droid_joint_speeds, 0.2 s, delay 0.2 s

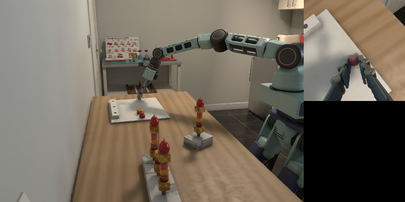R joints 60 80 49 41 -47 49 -9, 634 -523 50, 40 -15 -90, -36 -93 0, 21. Torso joints 406. Base. Camera 793 1010 504, -14 -94 -31, -99 15 -1

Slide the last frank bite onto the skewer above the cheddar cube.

[0.16, -0.53, 0.04, 0.96, -0.16, -0.19, 0.54, 0.88, -0.003, 0.000, 0.000, 0.00]
